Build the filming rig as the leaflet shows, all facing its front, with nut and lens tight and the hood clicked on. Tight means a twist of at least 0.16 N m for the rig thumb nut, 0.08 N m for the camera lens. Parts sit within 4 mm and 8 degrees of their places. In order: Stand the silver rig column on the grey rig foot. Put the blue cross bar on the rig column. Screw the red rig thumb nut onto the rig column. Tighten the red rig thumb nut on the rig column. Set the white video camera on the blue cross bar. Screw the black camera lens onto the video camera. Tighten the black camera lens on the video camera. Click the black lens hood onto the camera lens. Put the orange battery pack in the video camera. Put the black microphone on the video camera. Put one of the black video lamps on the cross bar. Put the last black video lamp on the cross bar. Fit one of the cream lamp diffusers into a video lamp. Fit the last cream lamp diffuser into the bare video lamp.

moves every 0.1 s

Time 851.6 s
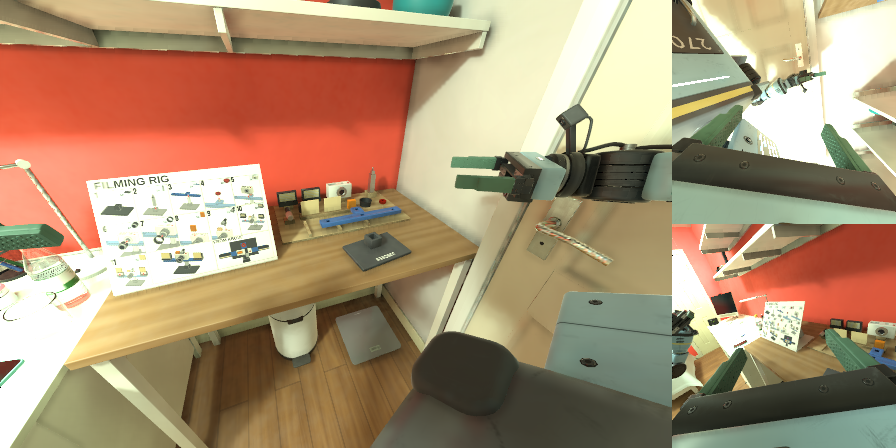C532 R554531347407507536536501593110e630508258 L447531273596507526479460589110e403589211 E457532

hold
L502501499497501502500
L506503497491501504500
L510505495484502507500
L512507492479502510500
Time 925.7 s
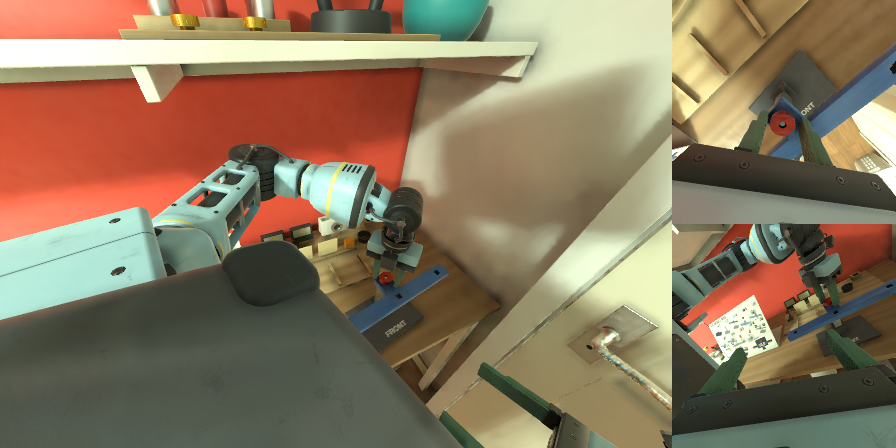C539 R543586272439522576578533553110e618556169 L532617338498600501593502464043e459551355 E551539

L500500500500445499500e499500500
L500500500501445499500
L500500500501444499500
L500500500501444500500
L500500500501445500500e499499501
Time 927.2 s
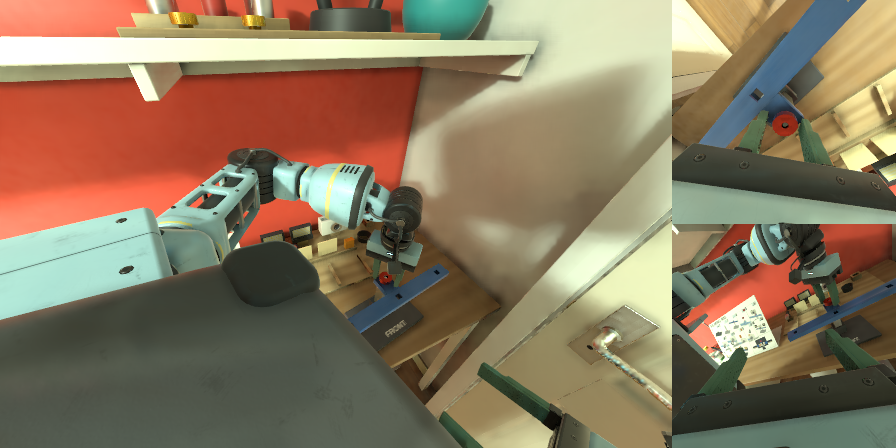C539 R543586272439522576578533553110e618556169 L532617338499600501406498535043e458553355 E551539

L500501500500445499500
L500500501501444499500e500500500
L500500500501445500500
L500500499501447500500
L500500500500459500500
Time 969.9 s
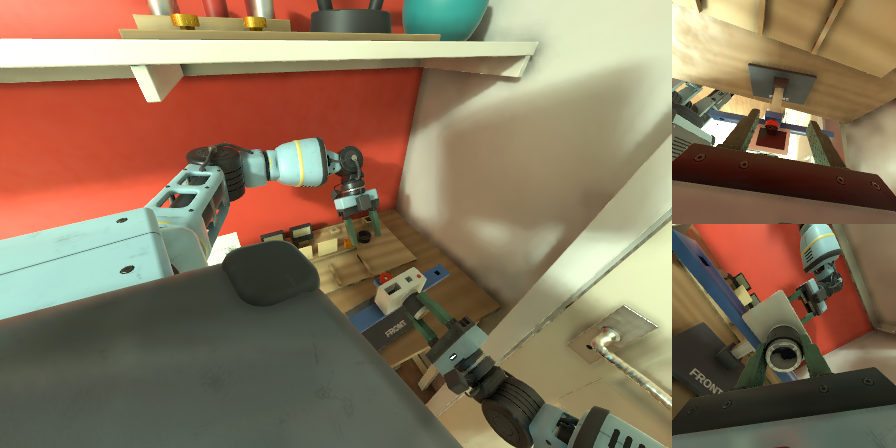C539 R545610320448494585529405511045e604574215 L522607364527583451588500548066e440552354 E551539

R499505500
hold
R500499501
R500499501501500497500
R500500500507500488500
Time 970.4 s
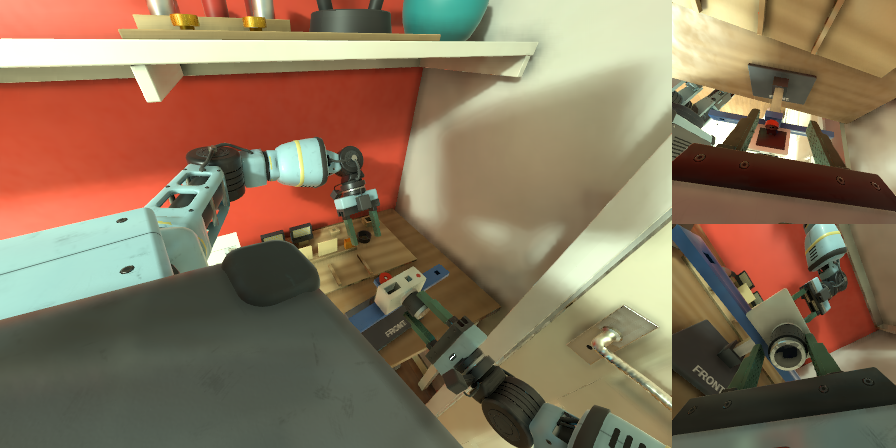C539 R545612320448496585524404511058e603574215 L522607364527583451588500548066e440552354 E551539

R500500500514501477500
R500500500521501465500e500506496
R500500500527501457500
R500500500529502454500e499510494
R500500500529502454500
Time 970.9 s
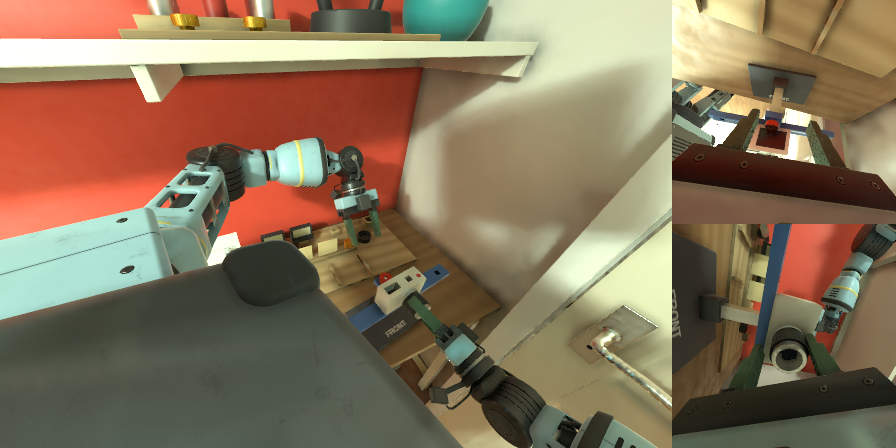C539 R545612320448496585454417468058e603578212 L522607364527583451588500548066e440552354 E551539

R500499500529502453500
R500500500529502453500
R500500500529502453500
R500500500529502453500e497512493
R500500500529502454500
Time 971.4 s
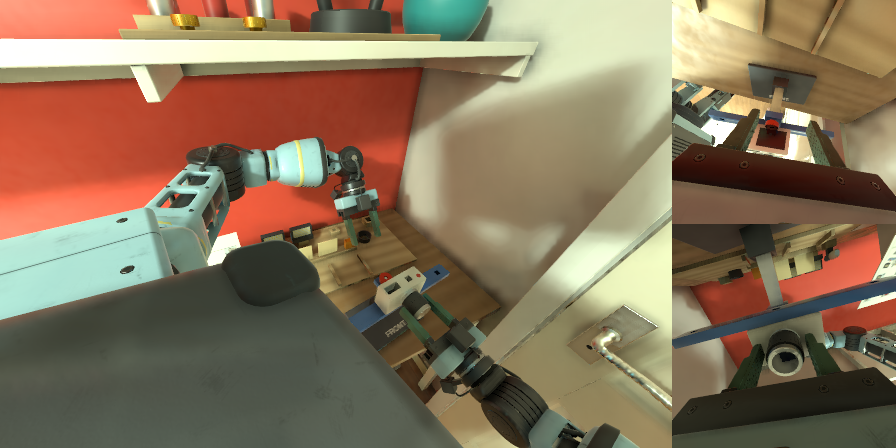C539 R545612320448496585415508448058e602586207 L522607364527583451588500548066e440552354 E551539

R500499500529502454500
R500501500529502453500
R500500500529502453500
R500500500529502454500
R500500500529502454500
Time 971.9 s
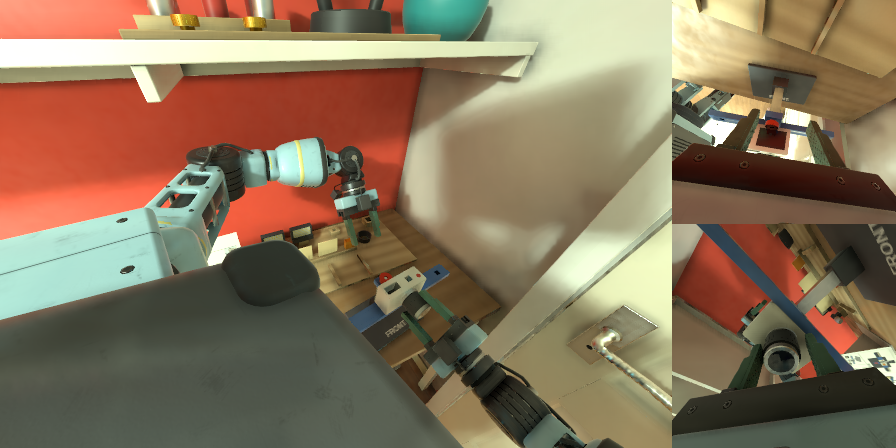C539 R545612320448496585462591481058e599594203 L522607364527583451588500548066e440552354 E551539

R500500500529502454500
R500499500528502454500
R500500500529502454500
R499500500528502456500e495508497
R499500500521502466500
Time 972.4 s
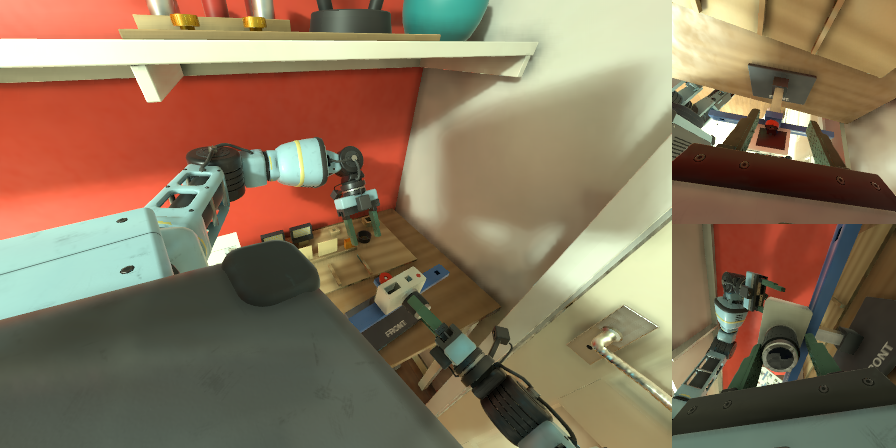C539 R545612320448497585545584531058e595599201 L522607364527583451588500548066e440552354 E551539

R500499500514501478500
R500500500507500490500
hold
hold
R499499500500501501500
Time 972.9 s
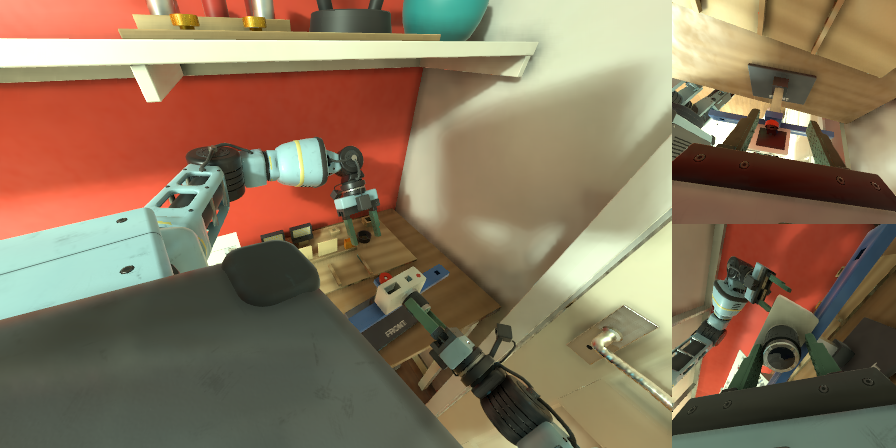C539 R545612320448496585556574538058e595600200 L522607364527583451588500548066e440552354 E551539

R499498500500501501460
R499498500500501500460
R500499501500500500460
R500500500500500500490
R500500500499500502490
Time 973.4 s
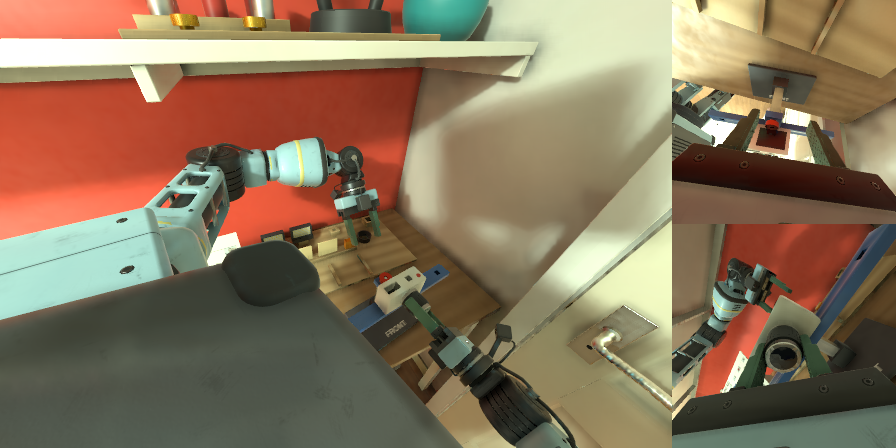C539 R544611320449496586556574537045e594601200 L522607364527583451588500548066e440552354 E551539

R500500500493499512490
R500500500486499523500
R500500500479498534500
R500500500474498543500
R500501500472498545500
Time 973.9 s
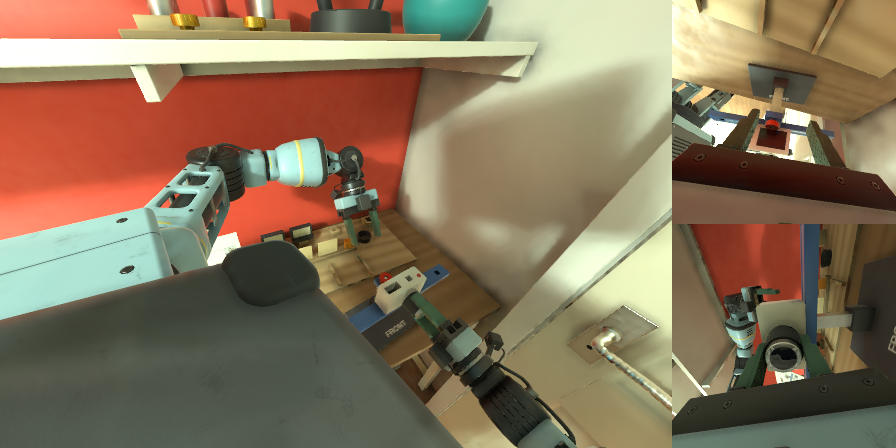C539 R544611320449495586501600506045e596598201 L522607364527583451588500548066e440552354 E551539

R500501500472497545500
R500502500472497546500
R500502500471498546500
R499502500471497545500e508484508
R499503500471497545500
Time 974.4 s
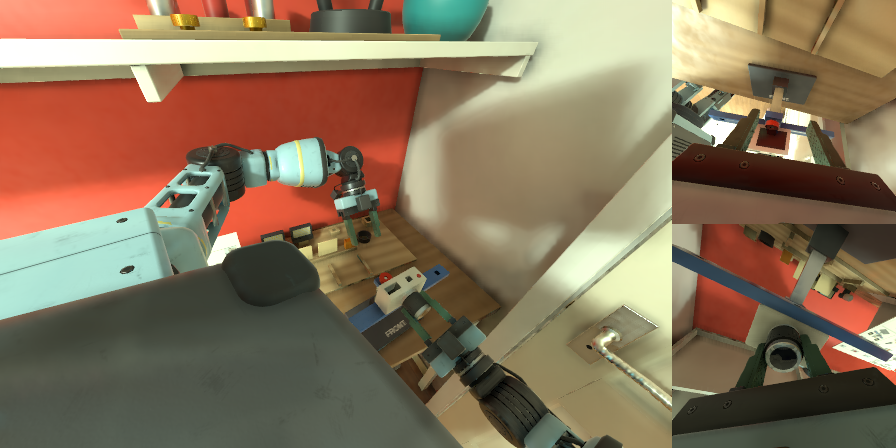C539 R545610320449494586431563463045e599592204 L522607364527583451588500548066e440552354 E551539

R499503500471497545500
R499504500471497545500
R499504500470497546500e506482511
R499504500470497546500e505481511
R499504500471497545500e503483510
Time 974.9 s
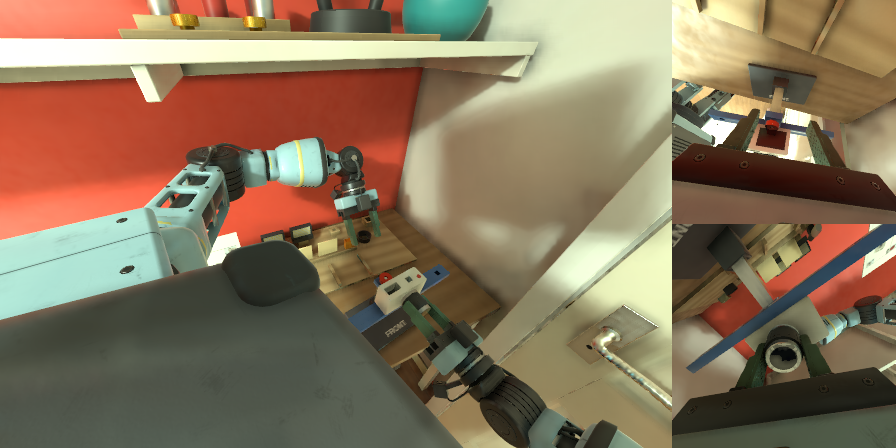C539 R545610320449494586424455452045e602584209 L522607364527583451588500548066e440552354 E551539

R499504500471497545500e502485510
R498504500471497545500e502487509
R498504500471497546500e502488508
R498503500471497545500e501489508
R499503500472497543500
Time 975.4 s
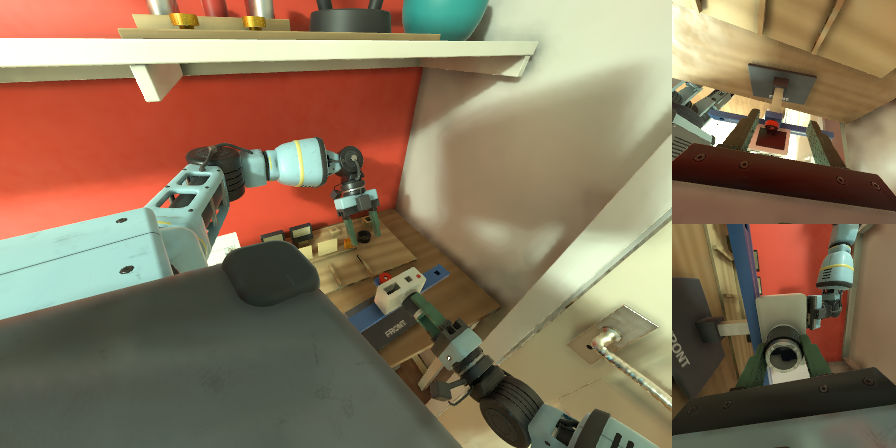C539 R545610320449494586496400491045e603577213 L522606364527583451588500548066e440552354 E551539

R499503499477497536500
R499503499483498526500
R499503499490499513500
R499502499496499504500
hold
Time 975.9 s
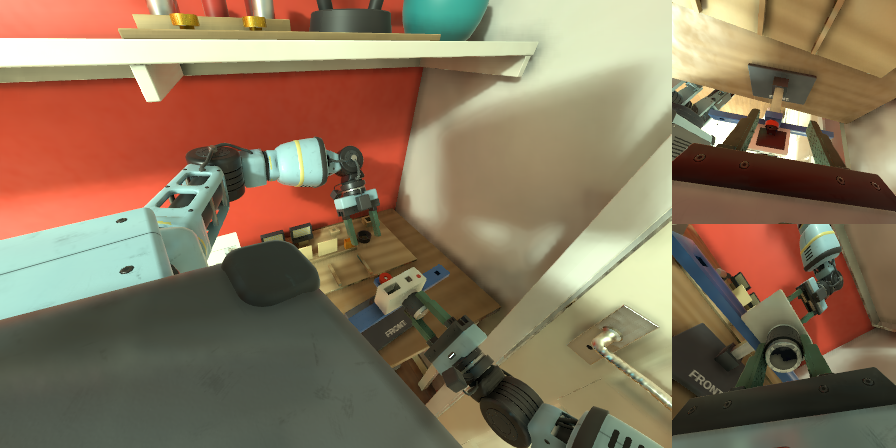C539 R545610320449494586530405512045e603575214 L522606364527583451588500548066e440551354 E551539

hold
R500500500500500500500
hold
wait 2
R500500500500500499513
hold
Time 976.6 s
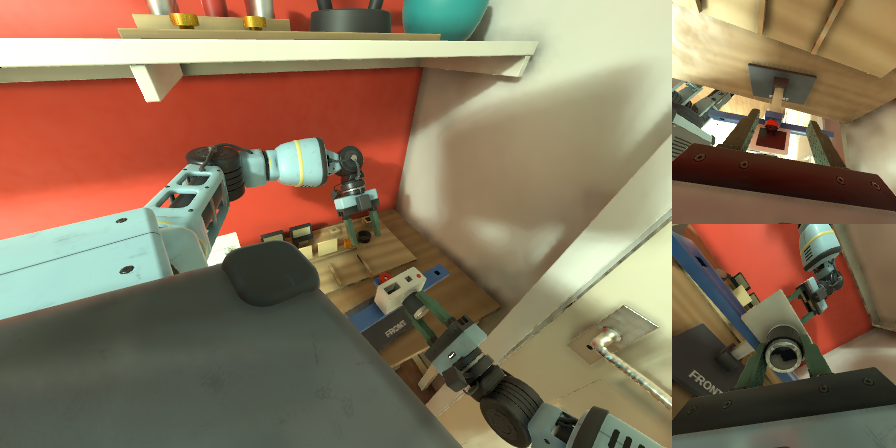C539 R545610320449494586530405512045e603575214 L522606364527583451588500548066e440551354 E551539

hold
hold
hold
hold
hold
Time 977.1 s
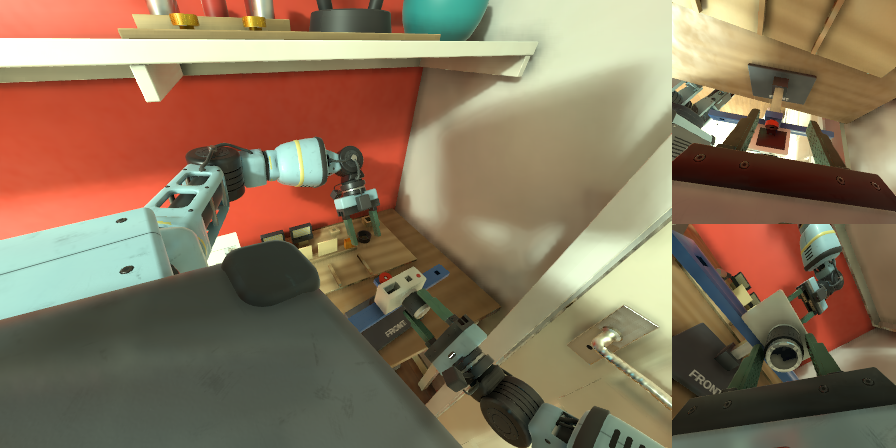C539 R545610320449495586530405512058e603575214 L522606364527583451588500548066e440551354 E551539

R499501499505500490500
R498502499513501477500
R499502500520501466500e499507497
R500501500525502458500
R500500500528502455500e499509494
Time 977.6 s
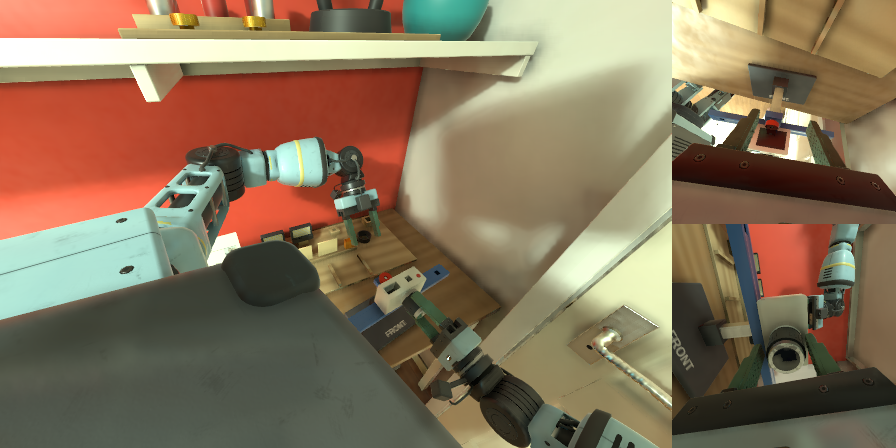C539 R544611320449496586481403484058e603578212 L522606364527583451588500548066e440551354 E551539

R499500499528502454500
R500499500529502453500
R500500500528502453500e498513493
R500500500528503453500
R500500500529503454500
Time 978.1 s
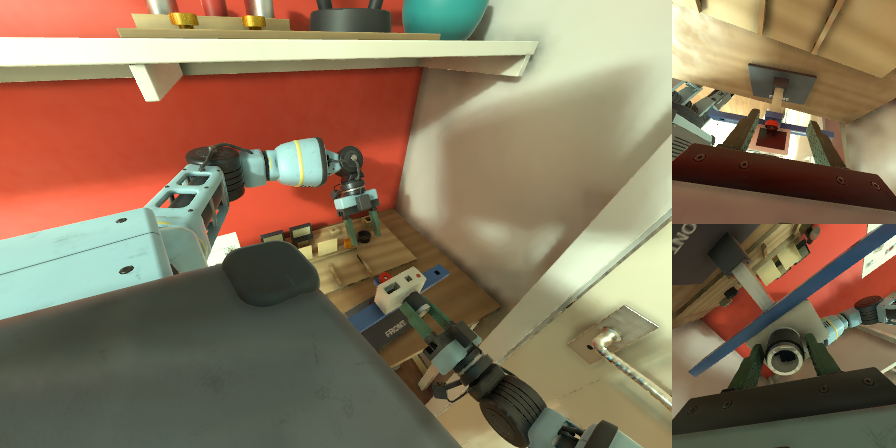C539 R544611320449496586418472450058e602586207 L522606363527583451588500548066e440551354 E551539

R500500500529502454500e495513493
R500499500528502453500
R500499500529502453500
R500501500529503454500
R500500501529503454500
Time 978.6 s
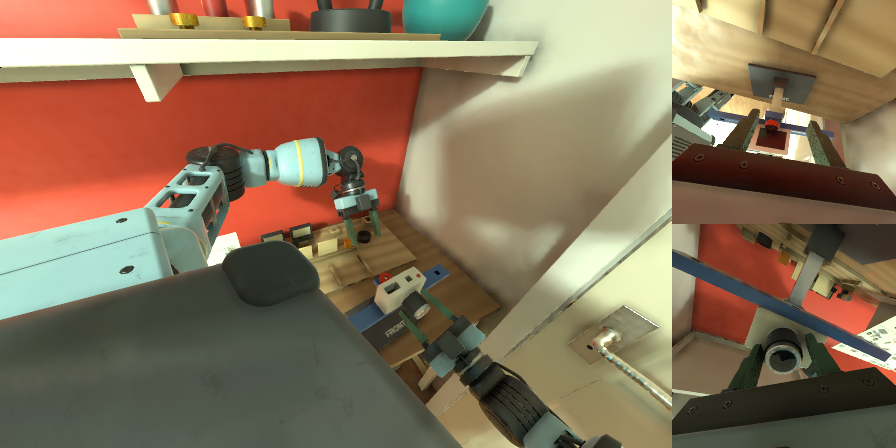C539 R544611320449495586437570466058e599594203 L522606364527583451588500548066e440552354 E551539

R500500500528503453500
R500499500528503453500
R500500500528502454500
R500500500528502454500e495507497
R500500500528503454500
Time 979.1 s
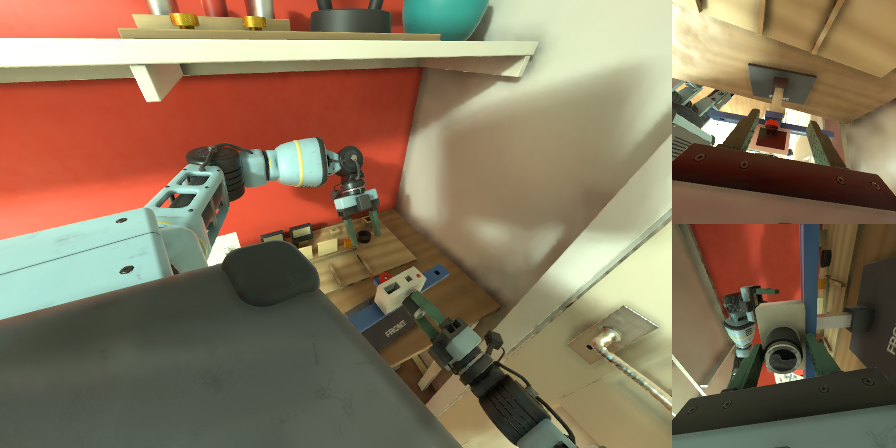C539 R544611320449496586520597516058e595599201 L522606364527583451588500548066e440551354 E551539

R499500500523502464500
R499500500515501476460
R500500500508501487460
R500500500502500496460
R500500500500500500490
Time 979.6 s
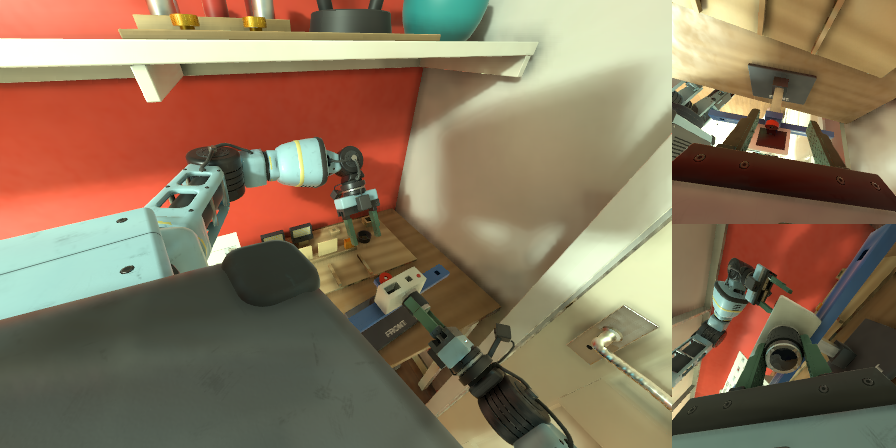C539 R544611320449496586556574537045e594602200 L522607364527583451588500548066e440552354 E551539

R500500500499500502490
R500500500494499510490
R500500500487499521500
R500500500480498533500
R500501500474498542500
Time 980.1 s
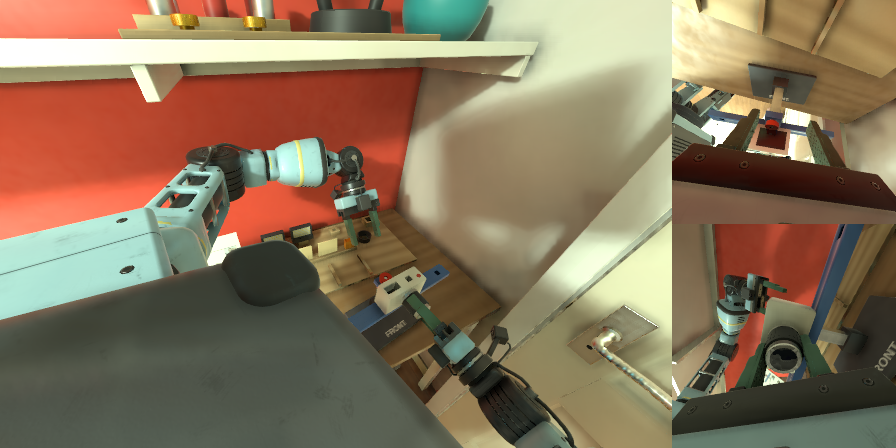C539 R544611320449495586530593523045e595600200 L522607364527583451588500548066e440552354 E551539

R500501500471497546500e509488505
R500501500471497547500
R500502500471497547500
R500502500470497547500e508484507
R500502500470497547500
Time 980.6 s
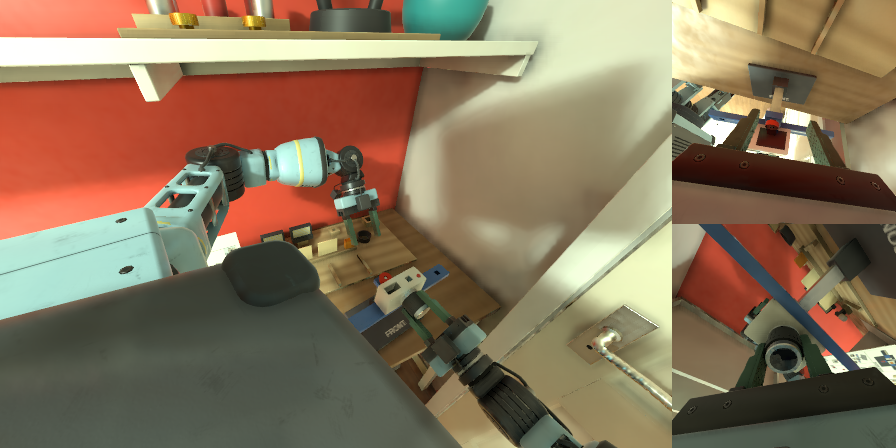C539 R544610320449494586444578472045e598595203 L522606364527583451588500548066e440551354 E551539

R500503500470497547500
R499503500470497547500
R499503500469496547500
R499503499470496546500e508479511
R499503499470497546500
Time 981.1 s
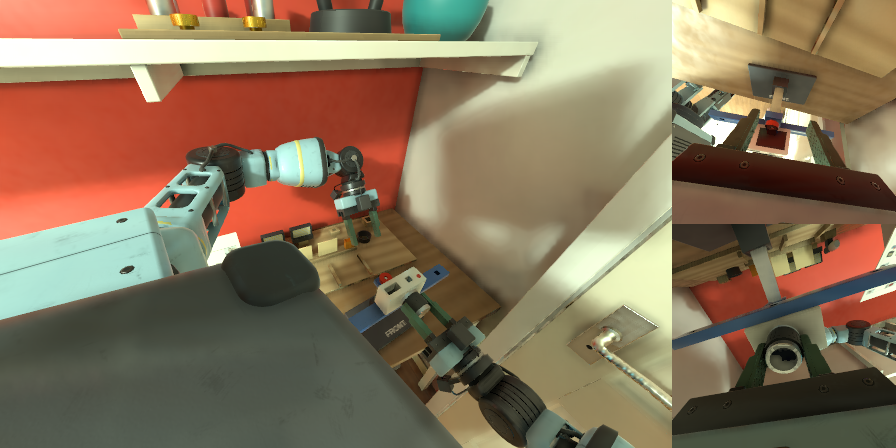C539 R545610320449494586416483449045e601586207 L522607364527583451588500548066e440552354 E551539

R499503499470497547500
R499503500470497547500
R499503500470496547500e502482511
R499503499471497547500
R499503499474497540500e501488508
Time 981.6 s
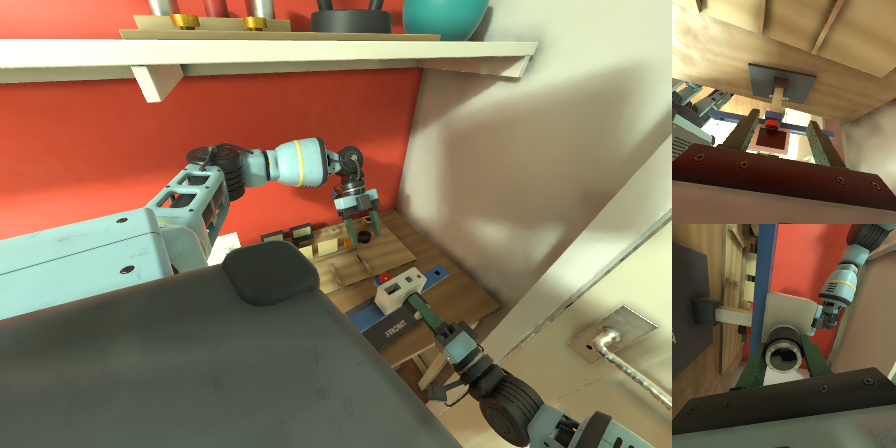C539 R545611320449494586475405479045e603579212 L522607364527583451588500548066e440552354 E551539

R499503499480498531500
R499503499484498523500
R499503499488498517500e501493504
R499502499491499512500
R499502499493499509500
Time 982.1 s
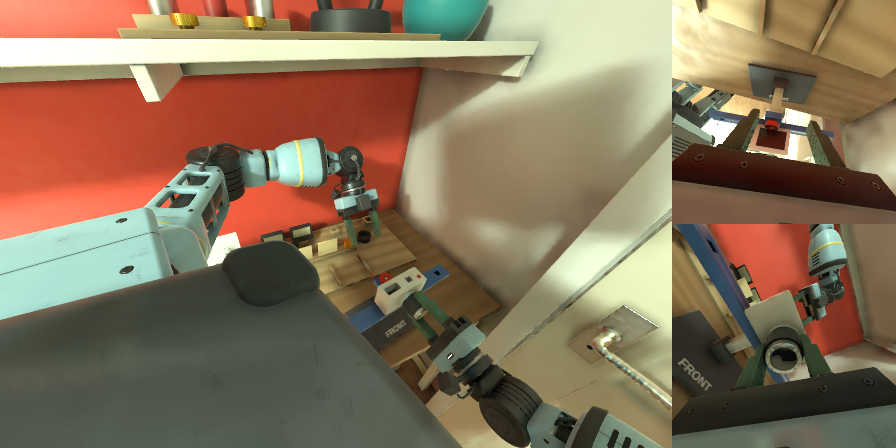C539 R544610320449494586519402505045e603576214 L522607363527583451588500548066e440552354 E551539

R499502499496499505500
hold
hold
R500500500500500500500
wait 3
R500500500500500500517
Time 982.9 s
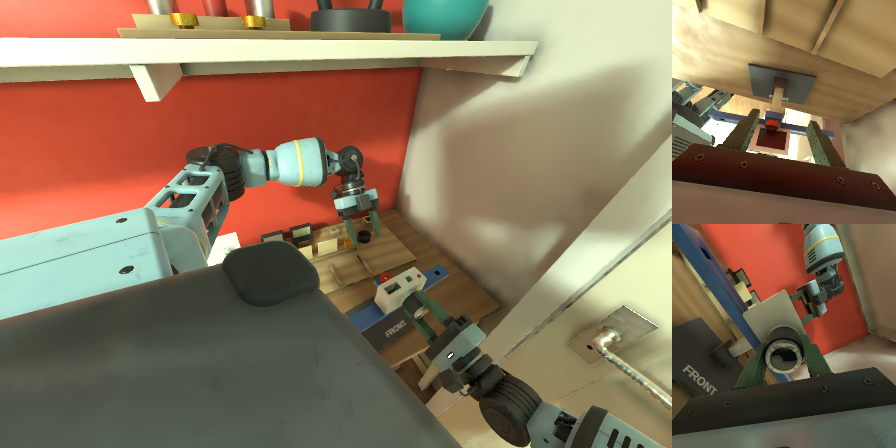C539 R544610320449494586524403508045e603575214 L522606363527583451588500548066e440551354 E551539

hold
hold
hold
R501500498 L500501501500499500518
R505501490 L501503506501494502500
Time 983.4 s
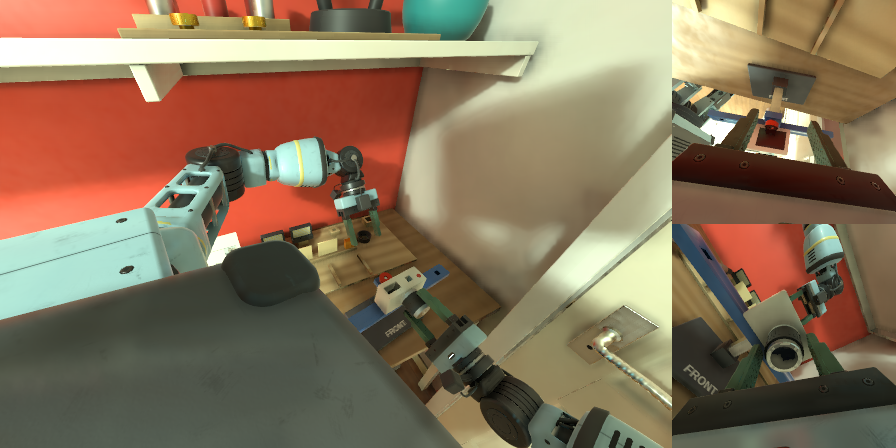C539 R545610319449494586524403508062e603575214 L522607364527583452587500550075e440551354 E551539

R510501483 L501507511502488504500
R513501479 L502510516502482505500
R514500477499501502500 L503513521502477506500
R518496471498504508500e513497471 L503516526503473506500
R523492465497506515500 L503518529503471506500
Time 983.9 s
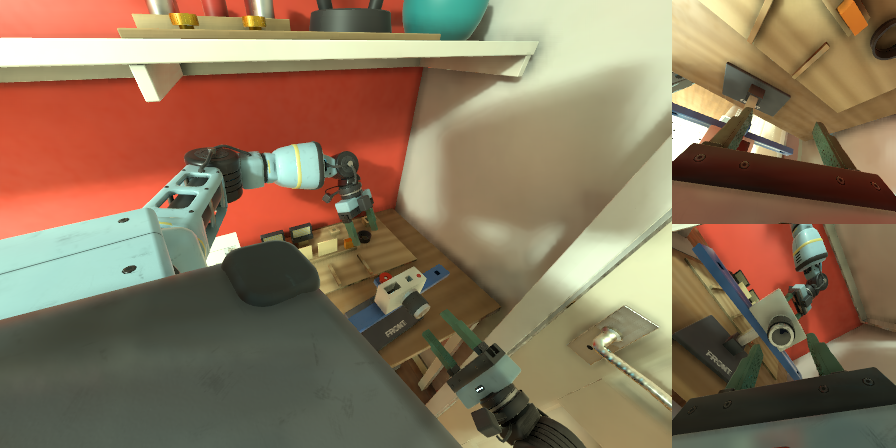C539 R554609306453492588532406509062e609574202 L523614375535588468559506581084e439552353 E551539

R526487460497508521500 L503519531502471505500
R528483457497509526500 L503521532503471504500
R530480455497508527500e508496448 L502522533503471503500
R531479454498507527500e506491449 L501522534503470501500
R532479454500507526500e503490449 L501522533503470500500
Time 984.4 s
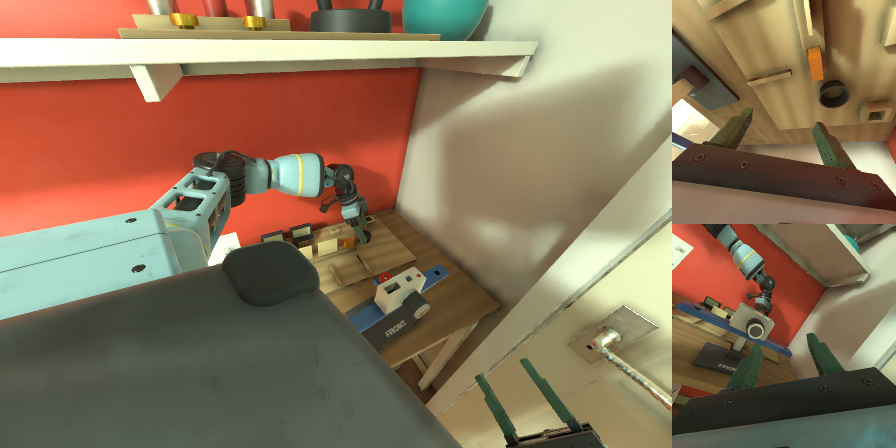C539 R570599281474479594573432505062e615573173 L524625393541591494506504600084e441554354 E551539

R532481454501506526500e499489448 L501523531502470500500
R532480453502505527500e495486449 L502521529503470499500
R532480454502504528500 L502520527503471497500
R530483457503503528500 L501521524503472496500
R527485463504502526500 L502519521504474496500e510502501
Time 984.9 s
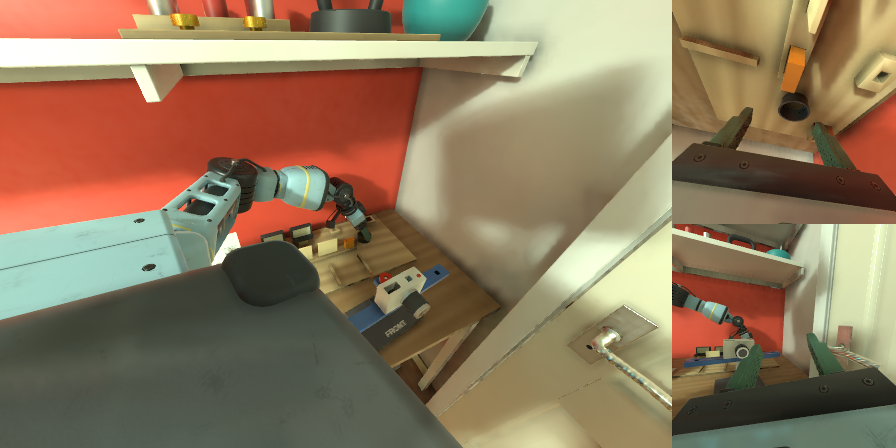C539 R587589256496468595597478497062e612566145 L525637408541589521453501588084e445558354 E551539

R521489472504502521500 L504518516504480497500
R515492480504501516500 L504516513503485497500
R509496488503501510500 L503514508501492499500
R506498493502501505500 L503508505500497499500
R503499497
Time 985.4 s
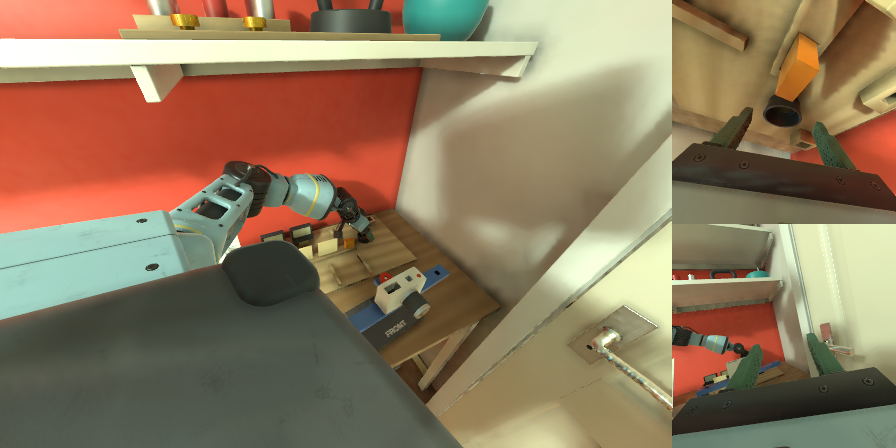C539 R593586247505464593600500495062e608563135 L527644414539587531437501578084e451561354 E551539

R501500499500500501500
hold
hold
L504508501501500501500
L508515502
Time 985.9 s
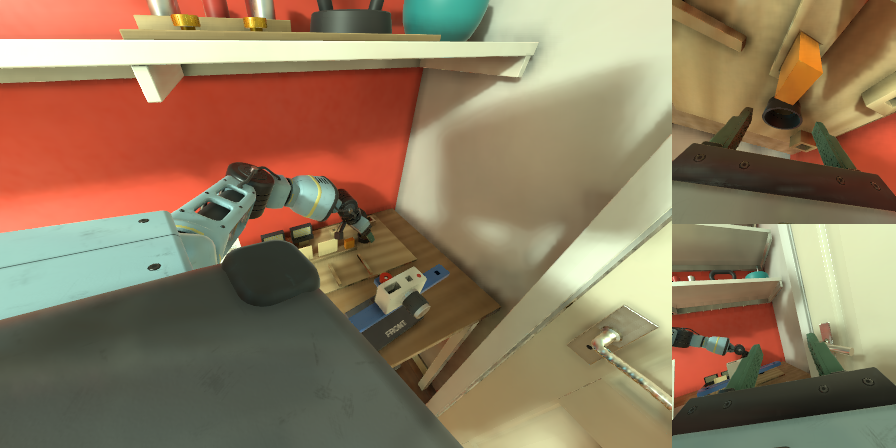C539 R593586247505464593600500495062e608563135 L528646414539587532438499578084e452561354 E551539

L508515502
L504510503
hold
hold
L501500500
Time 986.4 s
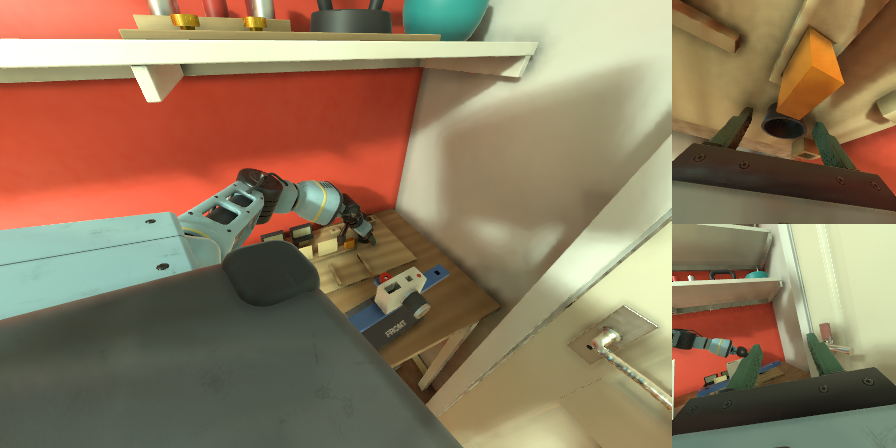C539 R593586247505464593600500495062e608563135 L529649415539587532437499578084e456565354 E551539

hold
hold
L499500500500500500460
L499500500500500500460
L500500500500500500460
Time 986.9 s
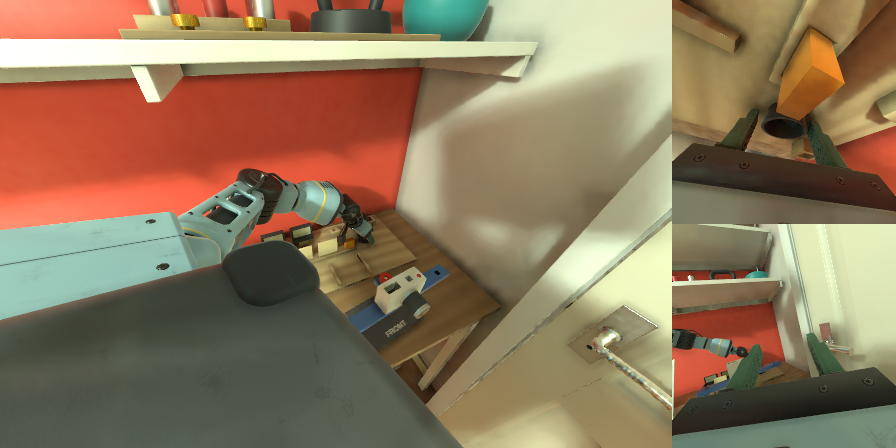C539 R593586247505464593600500495062e608563135 L529649415539587532437499578061e456565354 E551539

L500500500500500500460
L500500500500500500460
L500500500500500500490
L500500500500500500490
L500500500500500500490
L500498500
L501488500
L503475501
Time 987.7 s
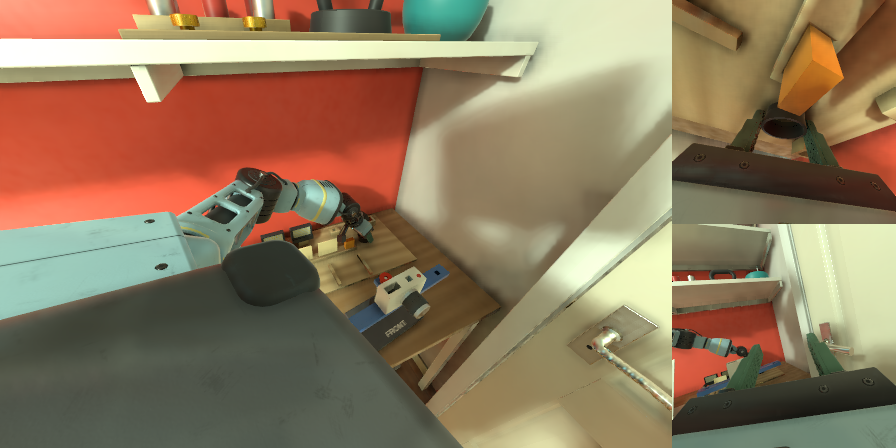C539 R593586247505464593600500495062e608563135 L530647415539587532437499578054e456564354 E551539

L511462502
L520455503499500500500
L529452505
L534452506
L531459505
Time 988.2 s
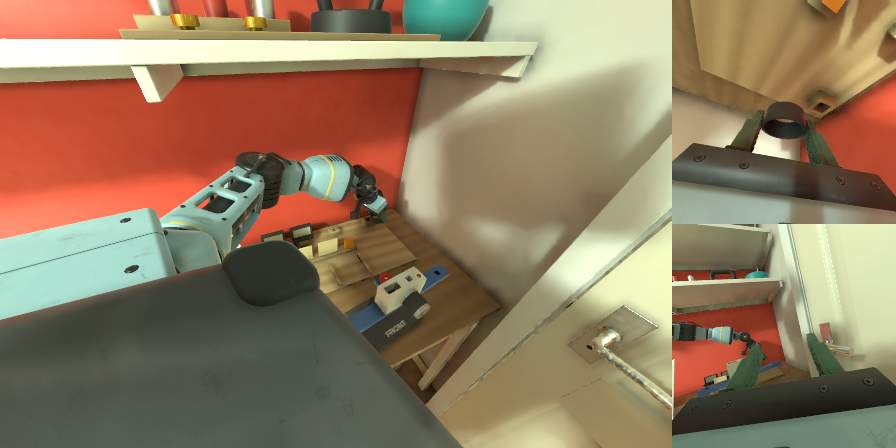C539 R593586247505464593600500495062e608563135 L542623417539587531437500578054e461555355 E551539

L524469503
L515480502
L508488502501500499500
L503495501
hold
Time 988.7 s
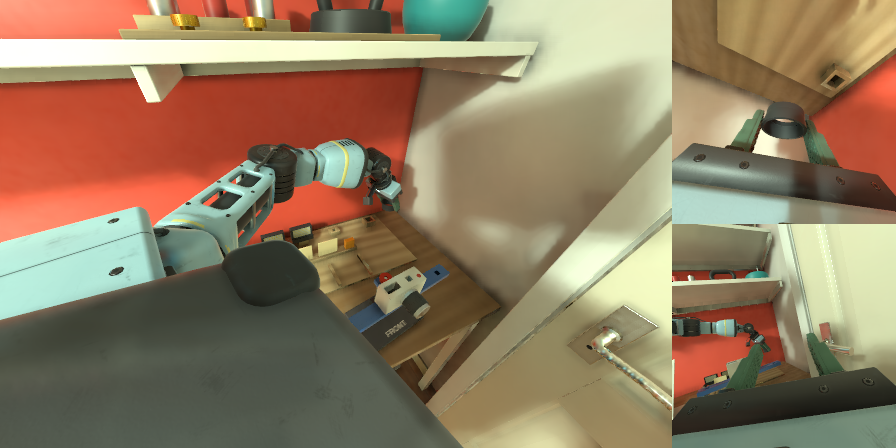C539 R593586247505464593600500495062e608563135 L549613418539586532437500578054e467551354 E551539

hold
hold
B496498498
B485494491
B470489482
B458485475
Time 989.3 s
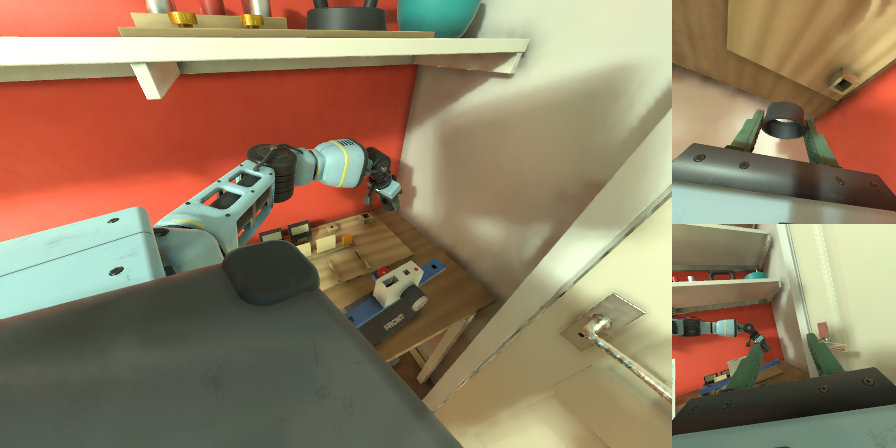C539 R593586247505464593600501495062e607563134 L549614418539587531437500578054e466551353 E551539

L498495496 B453483473
B457484475
B467488480
L501504503499500500500 B482493488
hold
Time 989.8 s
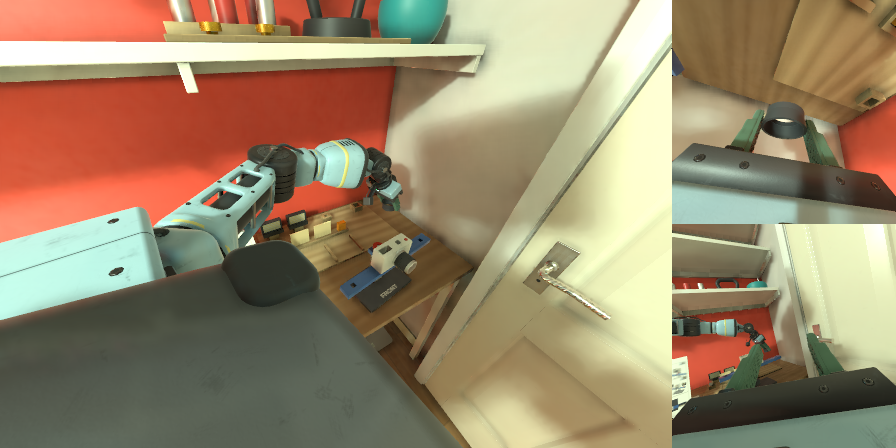C538 R593586248505463593600500495062e608563136 L550612418539586532437500578054e468552356 E551539

hold
hold
L500500500
hold
hold
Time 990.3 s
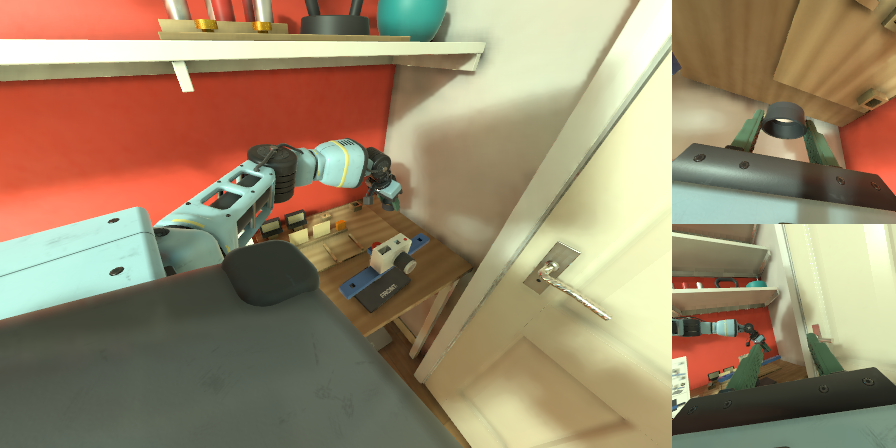C539 R593586247505464593600500495062e608563135 L549613418539586531437500578054e468552355 E551539

hold
hold
hold
hold
L505498494502503503500
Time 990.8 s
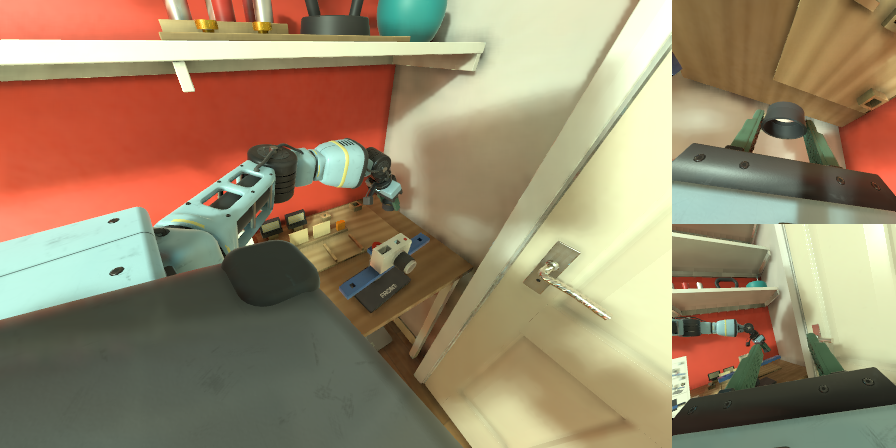C539 R593586247505464593600500495062e608563135 L549613418539586531437500578054e468552354 E551539

L510497488505506508500
L515495481508509513500
L518494474510513516500
L521493467511515519500
L521494461512515521500
